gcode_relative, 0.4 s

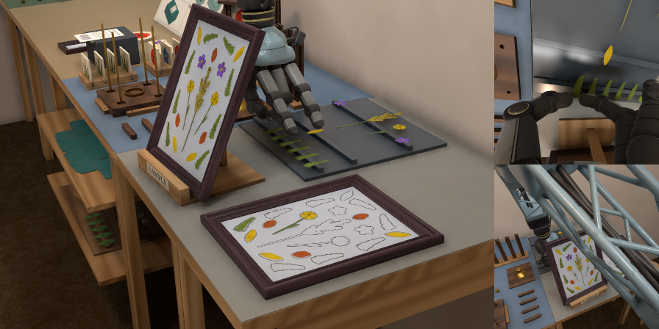R 718 158 46, 2 -12 -99, 20 -97 12, 9, tips 0 -19 158, 30 118 163, 0 14 159, -30 121 161. Camera 252 -1013 560, 30 85 -44, 93 -36 -4

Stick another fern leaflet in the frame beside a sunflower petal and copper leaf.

G91 G1 X2.1 Y-4.4 Z1.8 A0.0 B0.0 C0.0 S8.7
